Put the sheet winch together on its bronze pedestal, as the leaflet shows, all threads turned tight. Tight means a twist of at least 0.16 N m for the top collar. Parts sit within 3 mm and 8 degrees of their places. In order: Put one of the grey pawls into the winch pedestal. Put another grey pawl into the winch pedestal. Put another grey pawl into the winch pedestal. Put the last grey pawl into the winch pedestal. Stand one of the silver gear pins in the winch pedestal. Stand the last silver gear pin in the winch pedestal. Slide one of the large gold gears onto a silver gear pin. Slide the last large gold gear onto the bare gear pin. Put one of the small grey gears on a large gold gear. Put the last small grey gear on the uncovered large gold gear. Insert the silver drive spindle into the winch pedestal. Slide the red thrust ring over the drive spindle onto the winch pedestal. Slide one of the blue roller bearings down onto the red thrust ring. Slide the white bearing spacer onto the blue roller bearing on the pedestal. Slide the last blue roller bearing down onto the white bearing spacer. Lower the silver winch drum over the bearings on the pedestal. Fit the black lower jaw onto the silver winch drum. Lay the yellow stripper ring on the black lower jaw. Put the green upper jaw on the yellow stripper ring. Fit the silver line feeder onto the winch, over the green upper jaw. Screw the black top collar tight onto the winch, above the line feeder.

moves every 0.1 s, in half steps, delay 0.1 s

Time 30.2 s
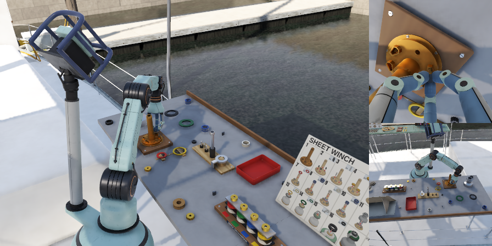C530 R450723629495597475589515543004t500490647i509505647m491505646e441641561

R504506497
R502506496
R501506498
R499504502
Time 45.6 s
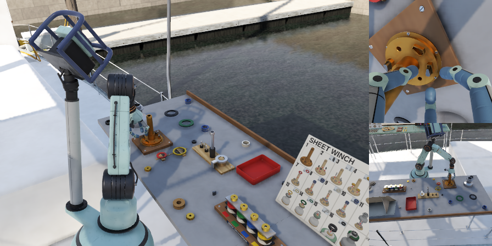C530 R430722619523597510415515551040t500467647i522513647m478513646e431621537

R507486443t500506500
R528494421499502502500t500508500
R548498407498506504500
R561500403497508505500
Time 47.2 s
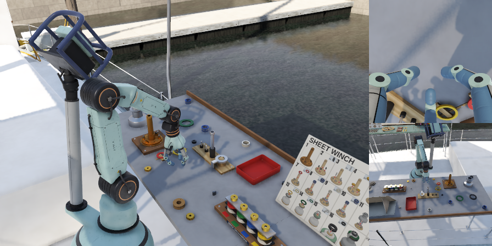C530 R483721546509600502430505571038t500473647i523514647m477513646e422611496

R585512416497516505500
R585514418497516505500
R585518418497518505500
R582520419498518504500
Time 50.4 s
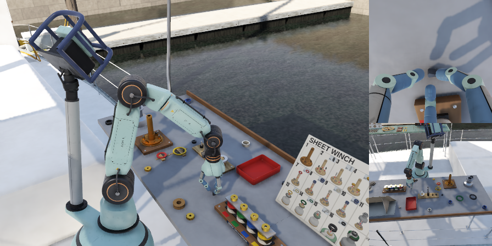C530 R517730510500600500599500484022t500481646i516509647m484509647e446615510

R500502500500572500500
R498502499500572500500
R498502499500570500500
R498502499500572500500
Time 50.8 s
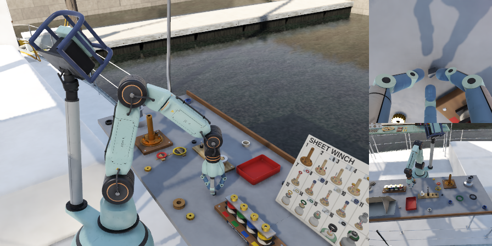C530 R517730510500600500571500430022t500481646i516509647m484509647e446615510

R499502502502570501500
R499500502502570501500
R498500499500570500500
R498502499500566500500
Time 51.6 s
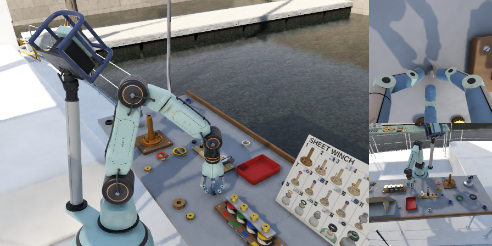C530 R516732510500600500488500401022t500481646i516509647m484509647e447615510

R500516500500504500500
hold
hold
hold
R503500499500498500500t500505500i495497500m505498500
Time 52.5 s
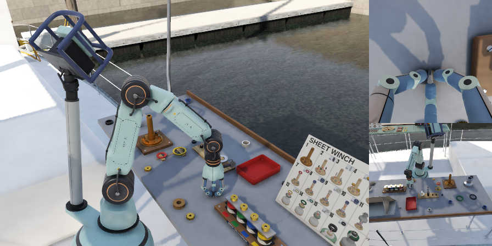C530 R517734510500600500485500401013t500485646i512507647m487508647e449616510

Rt500505500i495497500m504497500
Rt500501499i498498498m501499499
Rt500504497i494496495m505497496
Rt500507496i491494494m508495495
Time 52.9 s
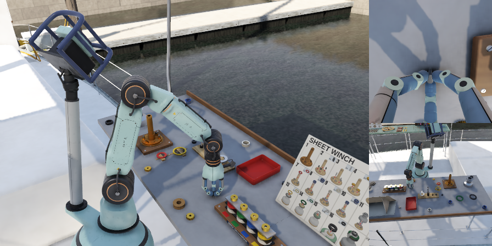C530 R517734509500600500486500401006t500488647i509505648m491505647e449616510

Ri491495495
Rm507496496
hold
R499496502
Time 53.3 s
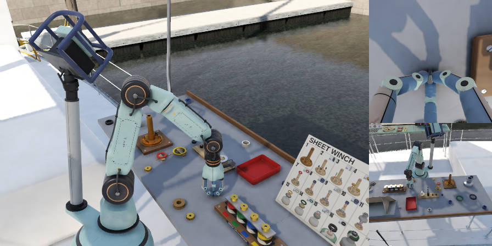C530 R517734509500600500486500401004t500489646i508505646m492505646e449616510

R496480503500494500500
R492464507500486500500
R484464519501470498500
R474474532503452499500
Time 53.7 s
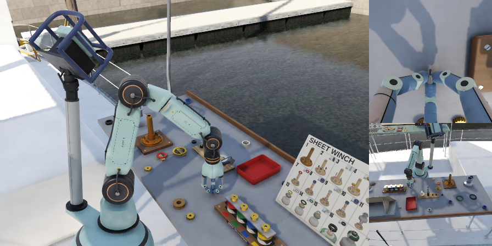C530 R516732510500600500489500401004t500489646i508505646m492505646e446615510

R465480541503434499500
R459482549503422499500
R457482550503418499500
R457484550504418497500
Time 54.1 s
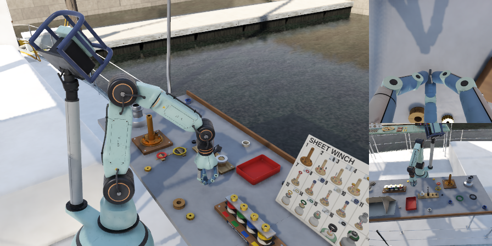C530 R510726518501600502529501404004t500489646i508505646m492505646e437613509

R457484550504418495500
R456484552504418495500i492494495
R458486551504420497500
R458488553504416497500
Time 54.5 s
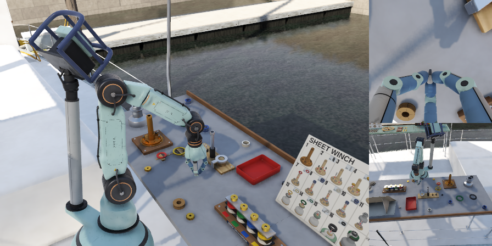C530 R500722530502600505584501446004t500489646i508505646m492505646e428612506

R458488551504418495500
R456488552503418493500
R456490552503418493500
R457492550503418493500
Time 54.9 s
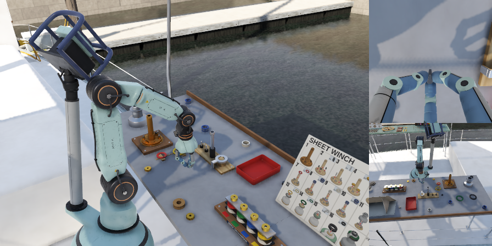C530 R490719542502600508600497506004t500489646i508505646m492505646e423611502

R458494551503418493500
R458496551502418492500
R457498550502418490500
R457498550502418490500
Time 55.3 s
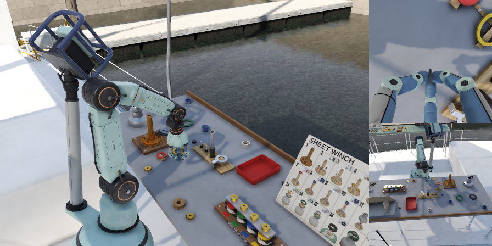C530 R482718552503599510582492557004t500489646i508505646m492505646e422611497

R456500552502418490500
R458502551502420490500
R458502551503418488500
R458502553503418488500
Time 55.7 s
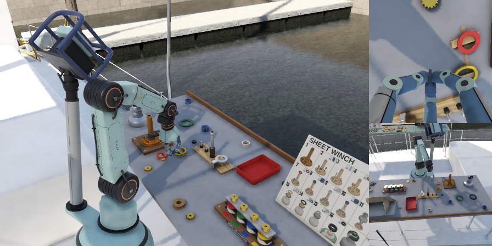C530 R471718565503599513524486596004t500489646i508505646m492505646e425611496

R457504550501420487500
R457504550501420487500
R456504552502418486500
R458506551502418486500
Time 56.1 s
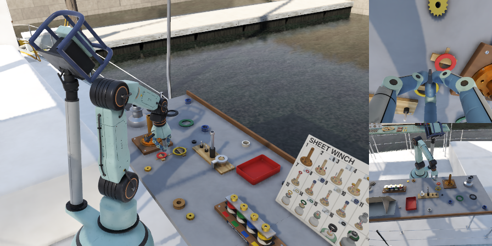C530 R462718577504599517463486592004t500489646i508505646m492505646e430611498

R458506551502422486500
R458506551501422483500
R457506550501420483500
R458506551501420483500
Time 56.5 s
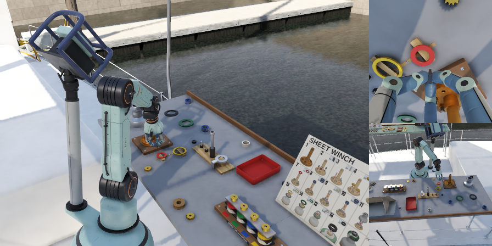C530 R453720588505598519415494552004t500489646i508505646m492505646e434612504

R458506551501420483500
R458506551501422483500
R461508546501428483500i493494496
R466508539500438485500
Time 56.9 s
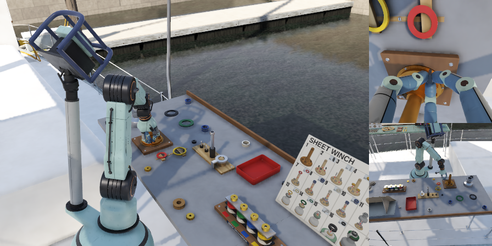C530 R443721600505597522400506494004t500489646i508505646m492505646e435613512

R475504530501454489500
R484502519502468492500
R494502508502484496500
hold
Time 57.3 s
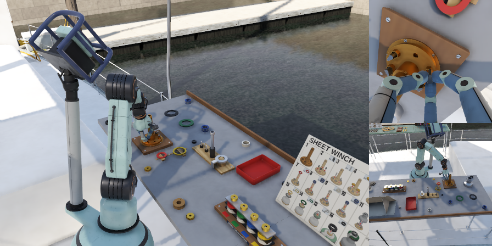C530 R438722607505597524410515459004t500489646i509505647m492505646e435614518

hold
hold
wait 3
R497502505
R498504508
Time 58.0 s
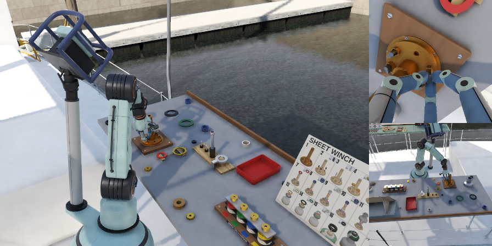C530 R437723607505597525411515457004t500489646i509505647m492505646e435614518

R498508508
R497508505
R496506505
R496506503
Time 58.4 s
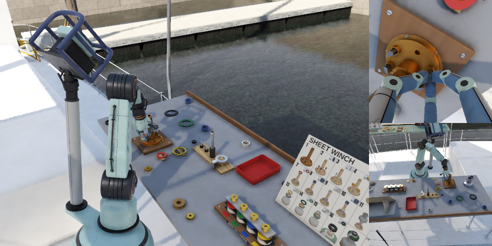C530 R437724608505597525411515457004t500489646i509505647m492505646e435615520

R497506501
R501504498
R502504496
R502504496
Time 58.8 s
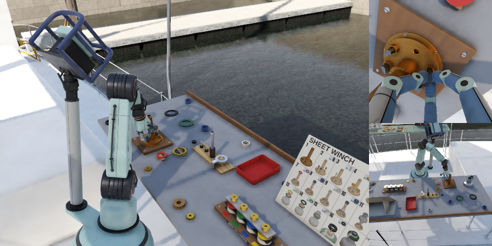C530 R436725609505597525411515457004t500489646i509505647m492505646e435615521

R503504499
R505504504
R503506508
R499508511i492493495m506496497
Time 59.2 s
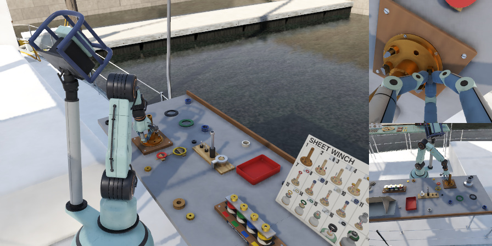C530 R437726609505597525411515457004t500489646i508505647m492505646e435615521

hold
hold
Rt500505498i493495496m504497498
Rt500502499i498498499m501499499
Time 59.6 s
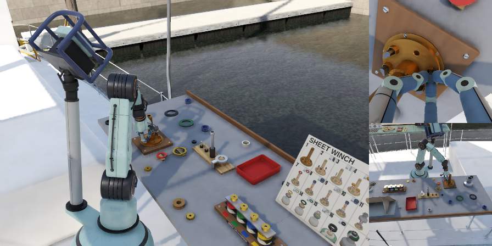C530 R437726609505597524411515457005t500489646i509505647m492505646e435616522

Rt500499500i501500500m499500500
Rt500497500i503501500m497501500
Rt500495500i504502500m495502500
Rt500494500i506503500m495503500
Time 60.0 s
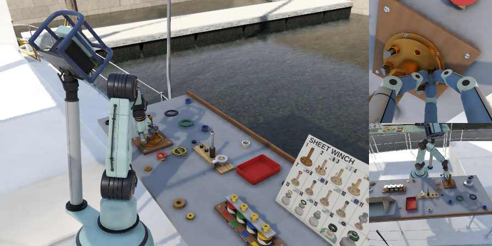C530 R437726610505597524411515457008t500488646i511507647m491506646e435616522

Rt500497500i505503500
Rt500497501
Ri500500499m498500501
Rt500497501i499499500
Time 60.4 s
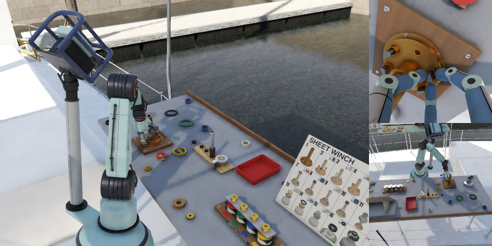C530 R437727610505597525411515457018t500484646i516509646m485509647e436616523

Rm499500500
Rt500497501
hold
R500498500t500490501i505503500m495503500
R495482491t500487501i507504500m493504500
R492466483t500486501
R500468471499506502500t500490501i503502500
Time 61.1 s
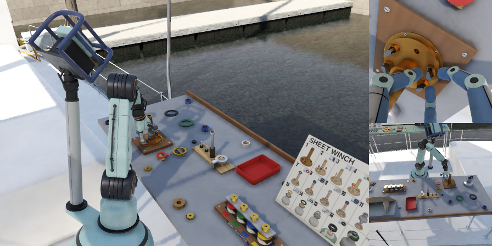C530 R436724609505597525411515457031t500475647i520511647m480511646e435615521

R515478463496514505500t500500499
R547488460495526506500t500505500
R576498460493536510500
R595502458492544512500t500503500
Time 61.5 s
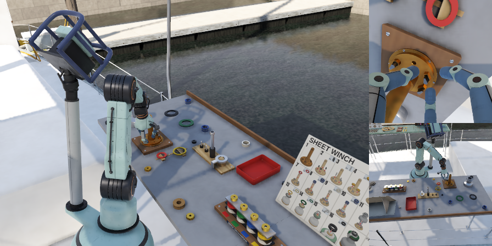C530 R443720601504598522405511471036t500473647i522512647m478512646e435613513

R606502461490550511500
R609502469489552508500
R614502478489554508500
R617502491489554508500
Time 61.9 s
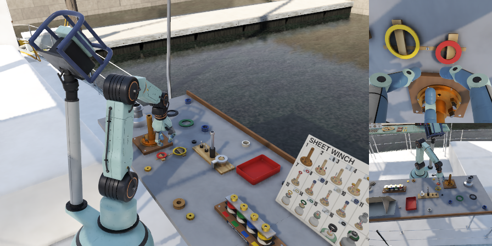C530 R463720593502599515400502502034t500475647i522512647m478512646e436613513

R621502501489554506500
R618502513489552504500
R614502520489550504500
R601502525490546502500
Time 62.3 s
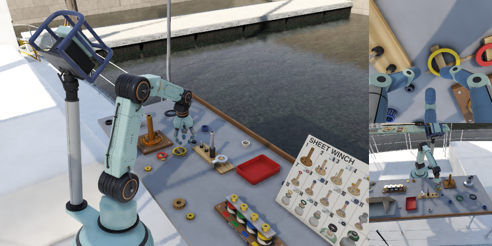C530 R491720593500600506411498546034t500475647i522512647m478512646e444618523

R584502524493538501500
R561502520496528500500
R542502513496518498500
R521500507
